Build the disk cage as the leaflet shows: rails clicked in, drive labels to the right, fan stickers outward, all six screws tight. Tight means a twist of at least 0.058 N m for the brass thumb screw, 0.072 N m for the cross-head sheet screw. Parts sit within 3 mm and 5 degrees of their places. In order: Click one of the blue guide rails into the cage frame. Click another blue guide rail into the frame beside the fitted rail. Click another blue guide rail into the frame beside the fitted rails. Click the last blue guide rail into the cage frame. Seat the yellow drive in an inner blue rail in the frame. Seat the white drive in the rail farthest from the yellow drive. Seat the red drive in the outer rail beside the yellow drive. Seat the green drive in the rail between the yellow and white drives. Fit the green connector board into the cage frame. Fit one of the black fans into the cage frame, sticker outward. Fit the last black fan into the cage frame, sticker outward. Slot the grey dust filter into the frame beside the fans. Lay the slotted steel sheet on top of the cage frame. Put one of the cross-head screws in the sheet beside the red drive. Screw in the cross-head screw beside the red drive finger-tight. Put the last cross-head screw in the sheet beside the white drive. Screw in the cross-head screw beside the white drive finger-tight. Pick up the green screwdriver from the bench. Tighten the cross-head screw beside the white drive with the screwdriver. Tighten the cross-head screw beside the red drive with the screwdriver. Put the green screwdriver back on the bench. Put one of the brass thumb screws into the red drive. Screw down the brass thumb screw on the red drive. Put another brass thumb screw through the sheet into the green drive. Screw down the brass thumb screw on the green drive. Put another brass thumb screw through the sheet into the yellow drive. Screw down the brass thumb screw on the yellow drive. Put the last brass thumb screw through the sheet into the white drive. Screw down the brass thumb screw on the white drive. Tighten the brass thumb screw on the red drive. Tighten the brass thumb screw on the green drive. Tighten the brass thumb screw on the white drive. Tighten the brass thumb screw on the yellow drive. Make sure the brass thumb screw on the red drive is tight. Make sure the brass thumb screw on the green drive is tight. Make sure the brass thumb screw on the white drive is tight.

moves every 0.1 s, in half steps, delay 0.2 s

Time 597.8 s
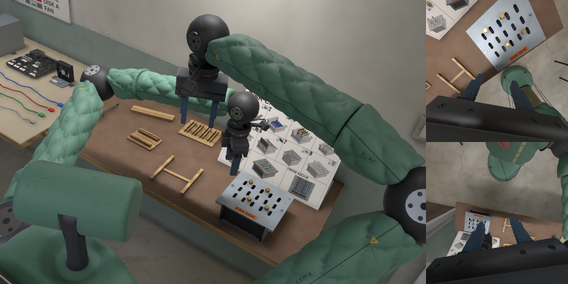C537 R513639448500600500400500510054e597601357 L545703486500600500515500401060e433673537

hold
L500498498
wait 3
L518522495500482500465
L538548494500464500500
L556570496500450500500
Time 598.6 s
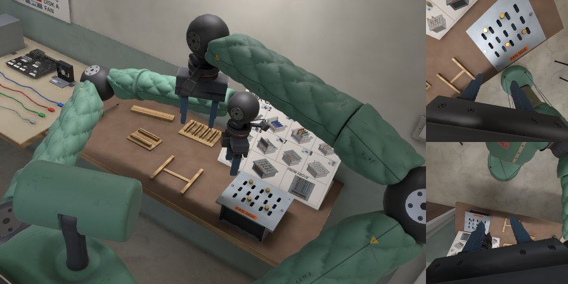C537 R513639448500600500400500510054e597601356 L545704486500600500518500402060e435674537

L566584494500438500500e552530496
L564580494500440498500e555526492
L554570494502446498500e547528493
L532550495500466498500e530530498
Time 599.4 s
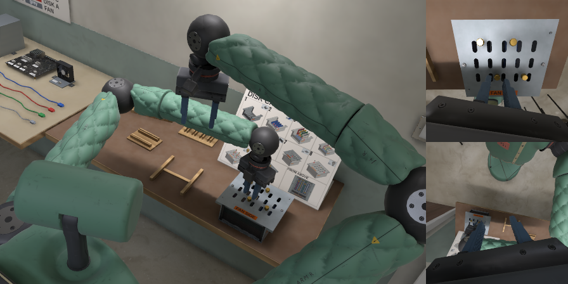C537 R513639447500600500400500510054e597601356 L565731484500600500572500431025e450682535

hold
hold
hold
L498504498
L498512498500500502500
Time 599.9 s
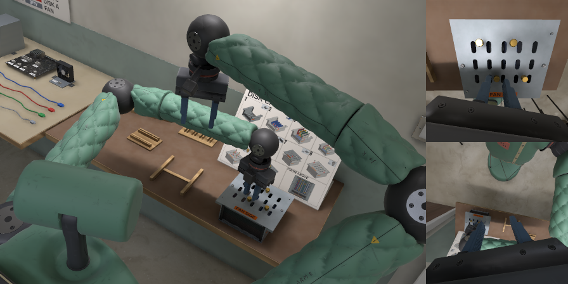C537 R513639447500600500400500510054e597601356 L565731484500600500572500430025e450682535

L498514498
L498514498
L496512499
L496506499
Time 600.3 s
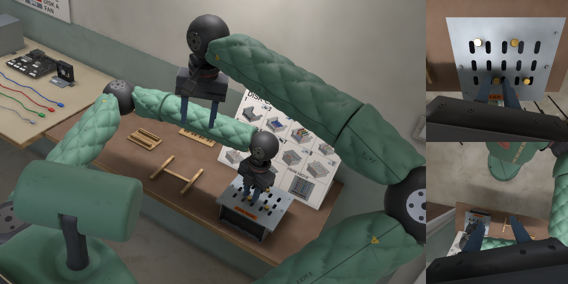C537 R513639447500600500400500510054e597601356 L565735484499600500572500430025e450684535

hold
hold
L498496500500500498475
hold
L498498498
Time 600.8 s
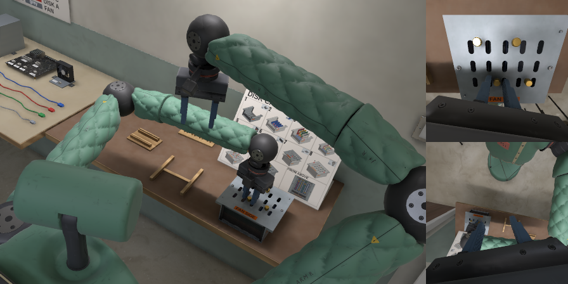C537 R513639447500600500400500510054e597601356 L565736484500600500572500430025e450685535

hold
hold
hold
L498498498500536500500
L498498498500572500500e504518501
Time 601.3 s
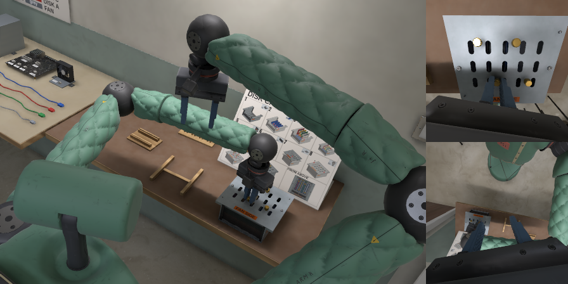C537 R513639447500600500400500510054e597601356 L565736484500600500572500430013e450685535

L500498498500586500500
L500498498500580500500
L498498498500550500500e506510499
L498498498500518498500
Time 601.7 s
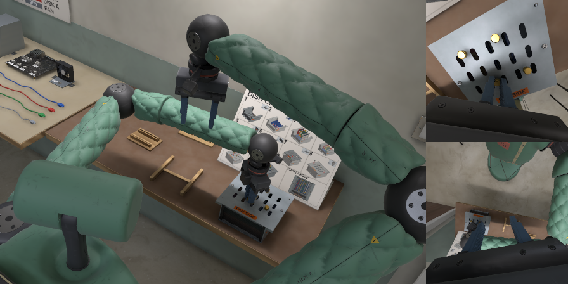C537 R513639447500600500400500510054e597601356 L565736484499600500523500403013e451688536

hold
hold
L498498498500502500512
hold
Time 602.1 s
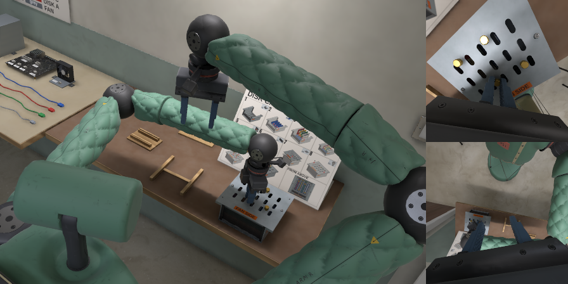C537 R513639447500600500400500510054e597601356 L565736484500600500515500401013e450687536

L498498498500500500500
hold
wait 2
L499476508500496500500
L501458518500486500500
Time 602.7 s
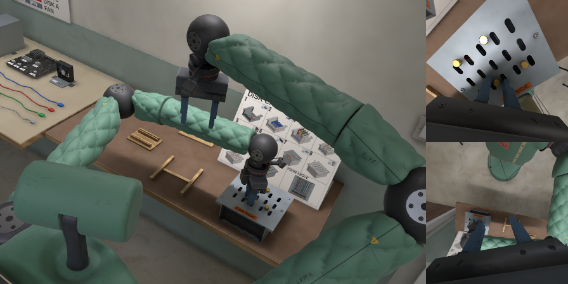C537 R513639447500600500400500510054e597601356 L565736484500600500515500401025e450687536

L502466530500462500500
L504484542500438500500
L506492554500426500500e490492501
L507494558502424500500e490490501
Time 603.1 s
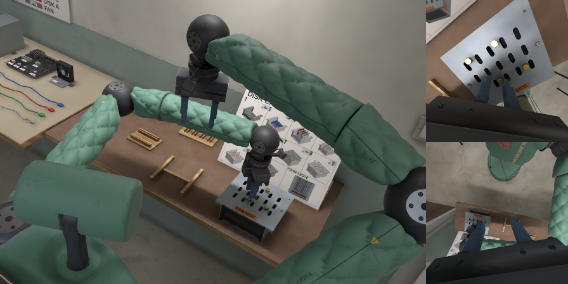C537 R513639447500600500400500510054e597601356 L565730489500600500535500406025e449684536

L506494552502430500500e494496501
L505496544500440498500e496500501
L503502532500458498500
L500508516502478500500
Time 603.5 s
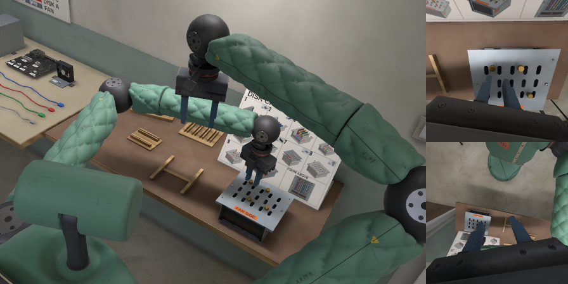C537 R513639448500600500400500510054e597601356 L567729501500600500579500439025e446682536

L499506506
L498500500500498500500
hold
hold
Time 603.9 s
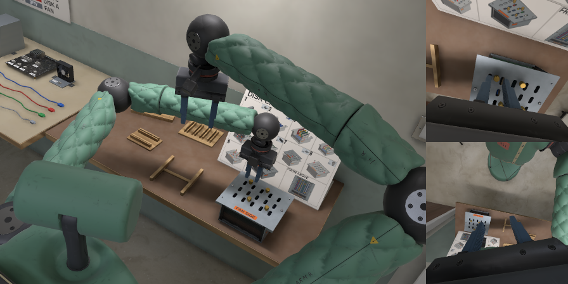C537 R513639447500600500400500510054e597601356 L568731505500600500587500451025e446682536

hold
L498504498
L495512497
L496516499
L498514498
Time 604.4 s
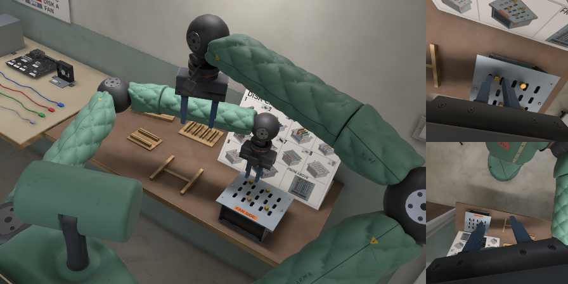C537 R513639447500600500400500510054e597601356 L568732505500600500588500452025e446683536

L498510498
L498506498
hold
hold
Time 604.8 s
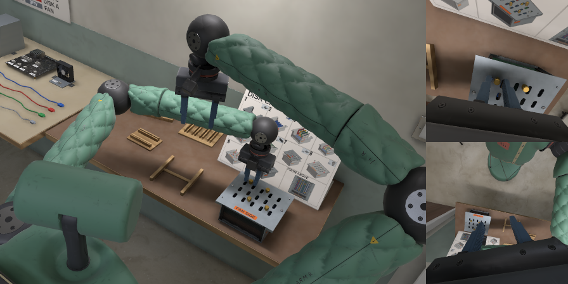C537 R513639448500600500400500510054e597601356 L567735505500600500588500452025e446685536

hold
L500498500500502500475
hold
L498498498
hold
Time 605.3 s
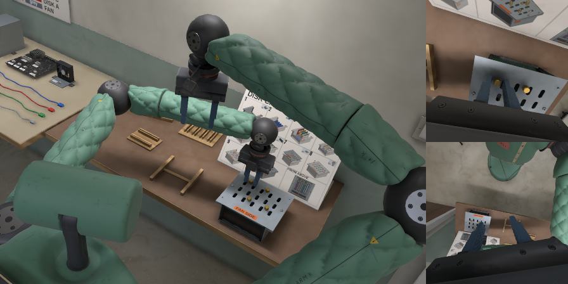C537 R513639447500600500400500510054e597601356 L568736505500600500587500451013e446685536

hold
hold
L498498498500536500500
L498498498500572500500e504514501
L498498498500586498500
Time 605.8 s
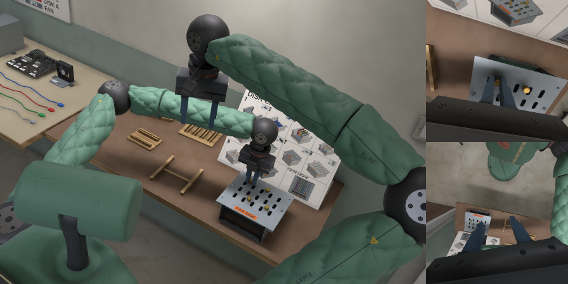C537 R513639447500600500400500510054e597601356 L568736505500600500586500448013e446686537

L498498498500580498500
L498496498500548500500
L498498498500518500500
hold
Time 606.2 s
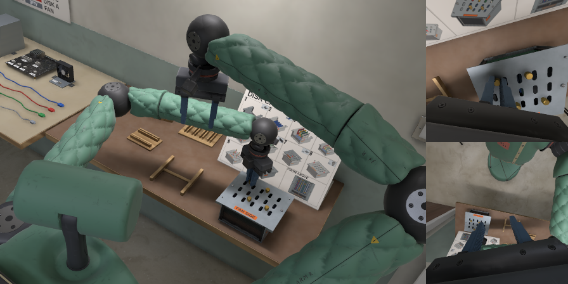C537 R513639447500600500400500510054e597601356 L567736505500600500543500410013e446688537

hold
L498498498500500500512
hold
hold
hold
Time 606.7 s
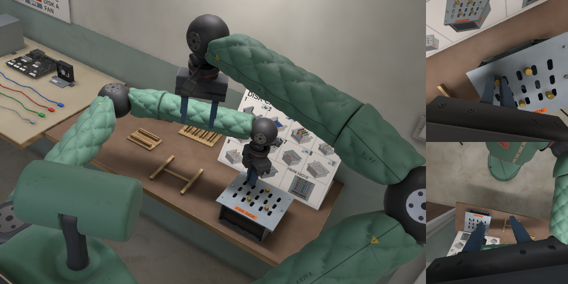C537 R513639447500600500400500510054e597601356 L567736505500600500540500408013e446688537

hold
hold
L507474495500494500500e513484494
L517456489500482500500e523478490
L529462479500458500500e540482486
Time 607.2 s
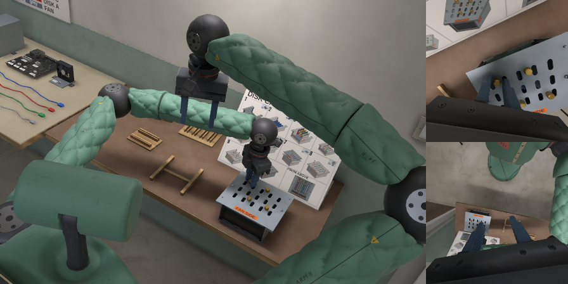C537 R513639447500600500400500510054e597601356 L568735505500600500540500408025e447686536

L542482471500436500500e552488482
L546492471500432500500e556488479
L544496471500438500500
L528500482502458500500
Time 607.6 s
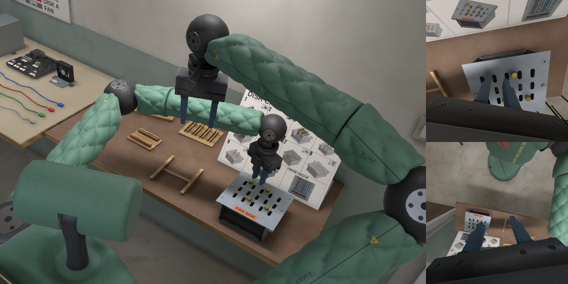C537 R513639447500600500400500510054e597601356 L575729500500600500571500429025e456681533

L512508488502476500500
L503506495
hold
hold
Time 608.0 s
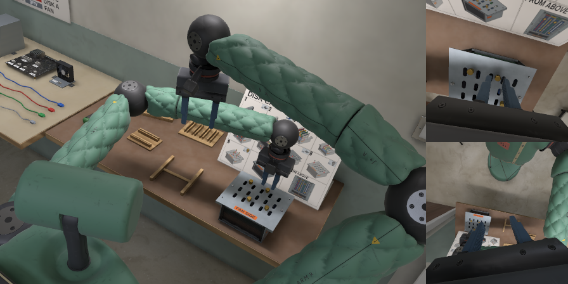C537 R513639447500600500400500510054e597601357 L581731496499600500587501451025e460681531

hold
hold
L496504499498498498500
L496512499
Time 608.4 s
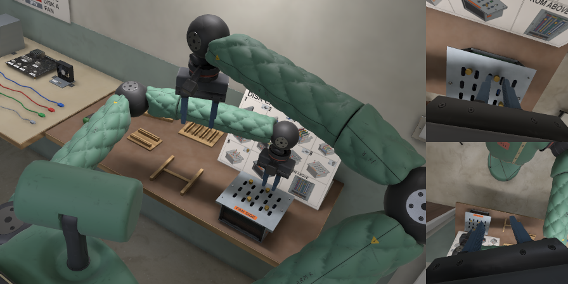C537 R513639447500600500400500510054e597601356 L582731496500600500587501451025e461681531

L496514501
L498514498
L498510498
L498506498
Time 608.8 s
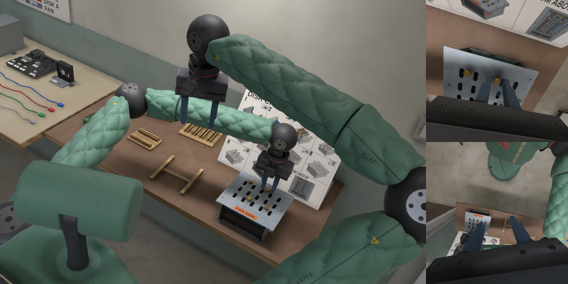C537 R513639447500600500400500510054e597601356 L581734497500600499588499452025e460683532

hold
hold
hold
hold
